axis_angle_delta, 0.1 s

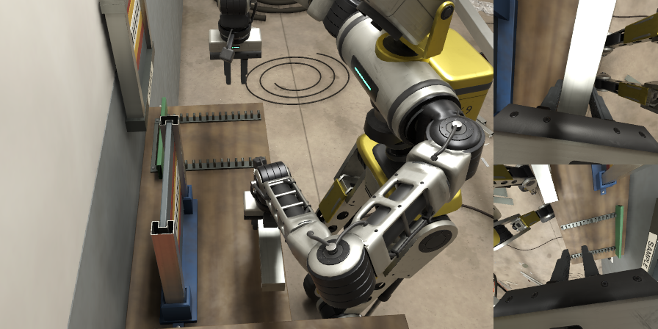R 316 -212 1066, -2 -8 -100, 98 -21 0, 23. L 311 48 844, -5 -24 -97, -97 23 0, 47. Base. Camera 548 744 1790, -18 -67 -72, -97 26 0

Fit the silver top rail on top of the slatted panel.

right position: 0.0 0.0 0.0; rotation: 0.16 -0.98 -0.10 0.1
left position: 0.3 -0.1 5.6; rotation: 0.00 0.00 1.00 0.5; gripper: 3.7
base: 0.0 0.0 0.0
